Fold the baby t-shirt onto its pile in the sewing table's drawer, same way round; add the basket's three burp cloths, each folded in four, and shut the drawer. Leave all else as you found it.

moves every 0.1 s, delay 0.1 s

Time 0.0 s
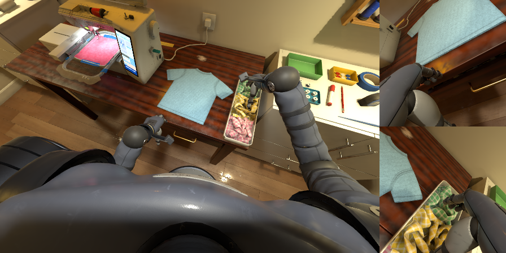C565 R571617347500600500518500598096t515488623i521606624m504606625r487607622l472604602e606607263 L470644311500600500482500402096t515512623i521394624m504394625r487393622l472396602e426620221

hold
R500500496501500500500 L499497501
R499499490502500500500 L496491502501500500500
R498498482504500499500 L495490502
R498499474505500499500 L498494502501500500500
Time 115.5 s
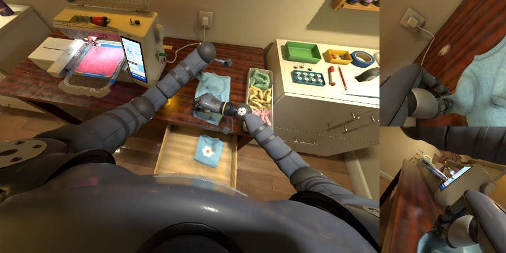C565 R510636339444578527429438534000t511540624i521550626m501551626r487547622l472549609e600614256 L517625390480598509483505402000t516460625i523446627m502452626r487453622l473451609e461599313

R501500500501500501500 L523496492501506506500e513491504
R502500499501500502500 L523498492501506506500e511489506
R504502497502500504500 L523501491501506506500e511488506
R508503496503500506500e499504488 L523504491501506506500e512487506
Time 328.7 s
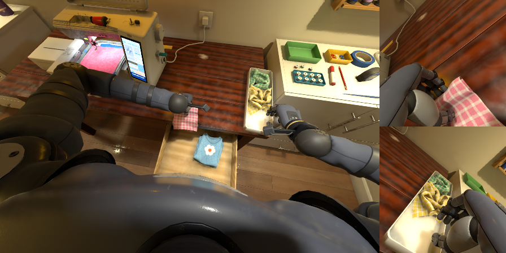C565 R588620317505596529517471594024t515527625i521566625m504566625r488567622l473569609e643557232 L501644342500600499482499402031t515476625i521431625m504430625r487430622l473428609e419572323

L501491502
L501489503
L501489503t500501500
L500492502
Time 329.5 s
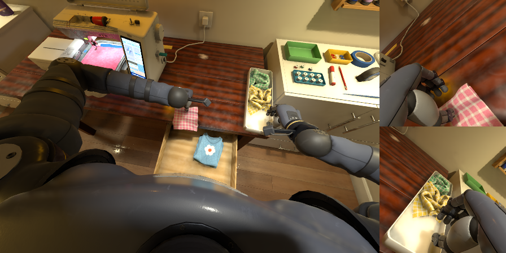C565 R588620317505596529517471594024t515527625i521566625m504566625r488567622l473569609e643557232 L501637344500600499482499402030t515476625i521431625m504430625r487430622l473428609e418569324

L500498499503500499500t500507500i500493500m500493500r500493500l500493500
L500496497505500499500t500515500i500485500m500485500r501488500l500488500
L499495494507500499500r500488500
L499495491509500498500r500491500
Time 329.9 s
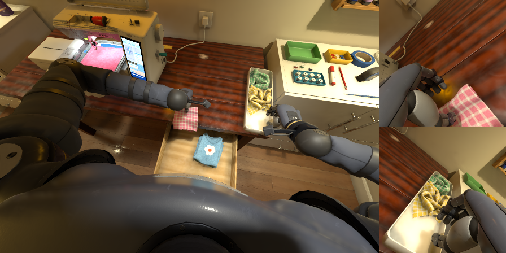C565 R588620317505596529517471594024t515527625i521566625m504566625r488567622l473569609e643557232 L501636343501600505482505402050t515486625i521421625m504420626r488421622l473419610e418570323

L498495489512500498500l500496500e499505498
L497494488514500498500
L498495486514500497500
L498498484514500497500
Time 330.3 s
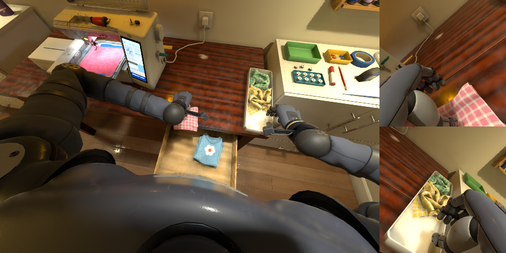C565 R588620317505596529517471594024t515527625i521566625m504566625r488567622l473569609e643557232 L500634339504597524483524404060t515491625i521416625m504415625r487415622l473413609e417573322

L498499484515500497500
L497499484515500497500e507515496
L497500483514500498500
L498502482514500498500e506523491
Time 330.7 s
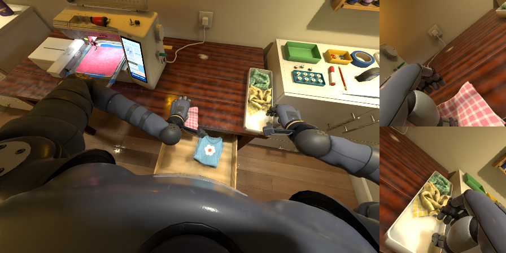C565 R588620317505596529517471594024t515527625i521566625m504566625r488567622l473569609e643557232 L500632333508589545484546412060t515491625i521416625m504415625r487415622l473413609e419580320

L497504480515500497500e503529485
L496505477515500497500e502531481
L496507475515500498500e502532478
L496510475514500498500e502531476
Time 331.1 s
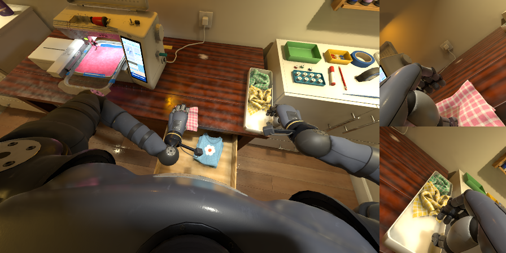C565 R588620317505596529517471594024t515527625i521566625m504566625r488567622l473569609e643557232 L498633324512576563486565425060t515491625i521416625m504415625r487415622l473413609e421591314

L496513476514500497500e501529475
L496514477515500497500e501527473
L496516479515500497500e501524473
L497517483514500497500e501522473
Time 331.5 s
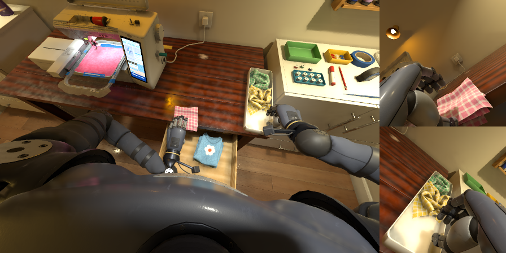C565 R588620317505596529517471594024t515527625i521566625m504566625r488567622l473569609e643557232 L497638314514560579489580441060t515491625i521416625m504415625r487415622l473413609e422604303

L498519487513500498500e501519475
L498521491510500498500e501516477
L499519495507500498500e501512481
L499514497505500499500e501508486
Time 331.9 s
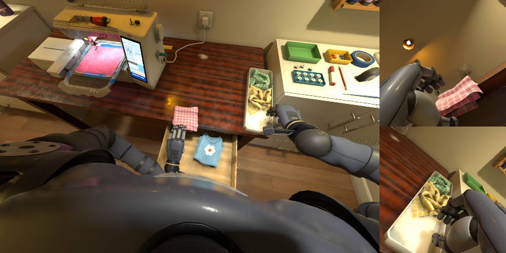C565 R588620317505596529517471594024t515527625i521566625m504566625r488567622l473569609e642557232 L496646309516544588492590456060t515491625i521416625m504415625r487415622l473413609e423613292

L500507498503500500500
L500502499
hold
hold
L501502502500499500500
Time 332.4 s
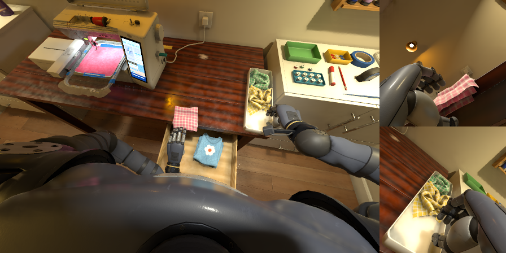C565 R588620317505596529517471594024t515527625i521566625m504566625r488567622l473569609e642557232 L496649308516541590493591460060t515491625i521416625m504415625r487415622l473413609e423615288

L502503504500497500500e501504493
L503504506500495500500e502507489
L503505508499494500500e504507490
L503503513e501504493
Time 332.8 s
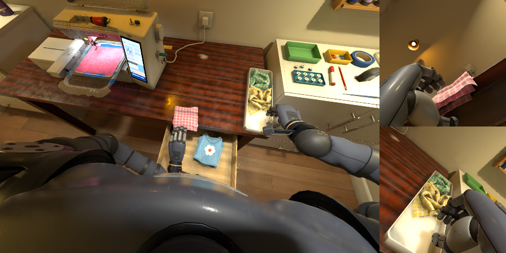C565 R588620317505596529517471594024t515527625i521566625m504566625r488567622l473569609e643557232 L497651311511541591495591460060t515491625i521416625m504415625r487415622l473413609e424617285

L503501516500499500500e497501494
L503500517e495501494
L503500516e496501494
L502499514e497500496
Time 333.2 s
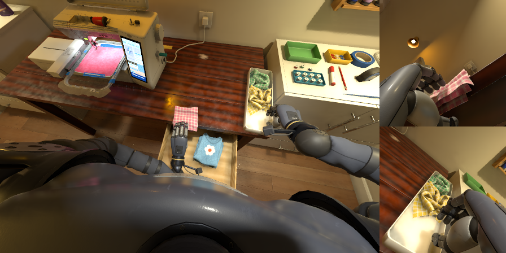C565 R588620317505596529517471594024t515527625i521566625m504566625r488567622l473569609e643557232 L498651318509541591496591459060t515491625i521416625m504415625r487415622l473413609e424618282

L501499512e497500497
L501500509e498501497
L501500506e499501496
hold
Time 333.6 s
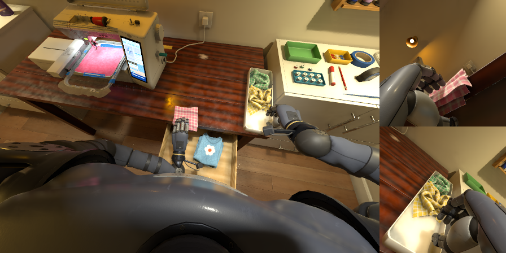C565 R588620317505596529517471594024t515527625i521566625m504566625r488567622l473569609e643557232 L499651322509541591496591459060t515491625i521416625m504415625r487415622l473413609e422618281

hold
hold
Lt500495500i500505500m500505500r500505500l500504500
L500499500
L500498499t500495500i500505500m500505500r500505500l500503500
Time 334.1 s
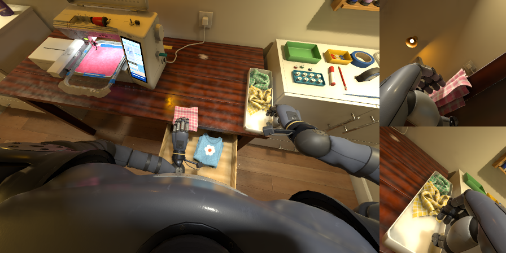C565 R588620317505596529517471594024t515527625i521566625m504566625r488567622l473569609e642557232 L499651323509541591496591459055t515489625i521419625m504418625r487418622l473416610e422618280

L499497499t500496500i500505500m500505500r500505500l500503500e497502494
L499497498t500496500i500505500m500505500r500505500l500503500e496503491
L500497498t500496500i500505500m500505500r500506500l500503500e497502492
L500496498t500496500i500505500m500505500r500506500l500503500
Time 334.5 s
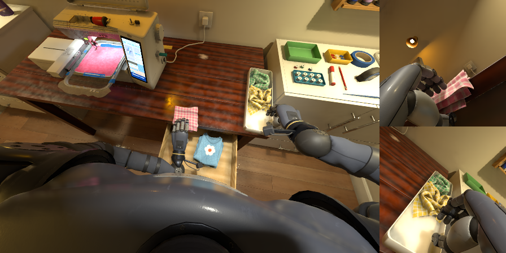C565 R588620317505596529517471594024t515527625i521566625m504566625r488567622l473569609e643557232 L499650322509541591496591459044t515484625i521425625m504424625r487424622l473420610e421619278

L499496498t500496500i500505500m500505500r500506500l500503500
L499496499t500495500i500505500m500505500r500506500l500503500
L500497499t500495500i500505500m500505500r500506500l500503500
L500497498t499495500i500505500m500505500r500506500l500503500
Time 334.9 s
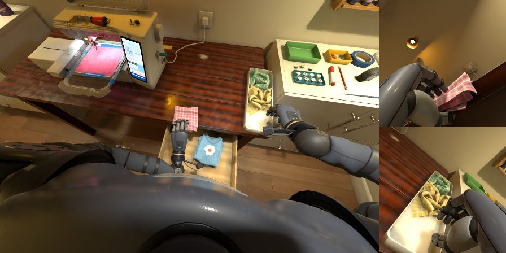C565 R588620317505596529517471594024t515527625i521566625m504566625r488567622l473569609e643557232 L499648322509541591496591459032t516479625i521431625m504431626r487432622l473423610e420619277

L500497498t499494500i500505500m500505500r500506500l500503500
Lt500494500i500505500m500505500r500506500l500504500
L499499500t500494500i500505500m500505500r500506500l500504500
Lt500494500i500505500m500506500r500506500l500504500
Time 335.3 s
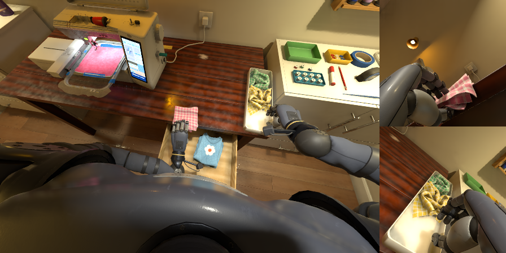C565 R588620317505596529517471594024t515527625i521566625m504566625r488567622l473569609e643557232 L499647321509541591496591459019t515472625i521438625m504437626r487439622l472428610e419619277

Lt500494500i500505500m500506500r500506499l500505500
Lt500494500i500505500m500506500r500506499l500505500
Lt500494500i500505500m500506500r500506500l500506500
Lt500493499i500506500m500506499r500505500l500506500
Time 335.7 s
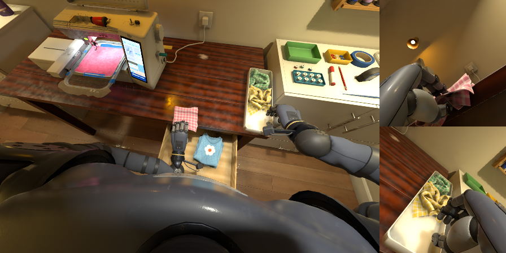C565 R588620317505596529517471594024t515527625i521566625m504566625r488567622l473569609e643557232 L498647321509541591496591459007t515466625i521443626m504444626r487447621l472434610e419618277

Lt500492499i500507500m500507499r500505500l500506500
Lt500492499i500508499m500508499r500504500l500506500
Lt500495498i500506498m500503498l500508500
Lt501480493i499512496m500507496l501511500
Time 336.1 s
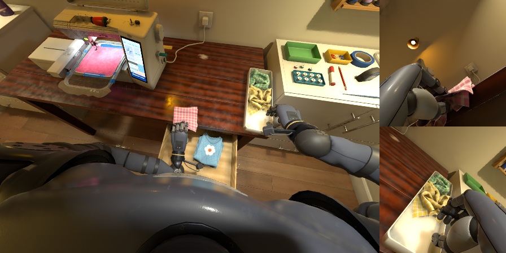C565 R588620317505596529517471594024t515527625i521566625m504566625r488567622l473569609e643557233 L498647321509541591496591460003t515465626i521447626m504446628r487451622l472442610e419618277

Lt503465485i498518492m501511494
Lt505456477i498524488m501514493
Li497524488
L500502501
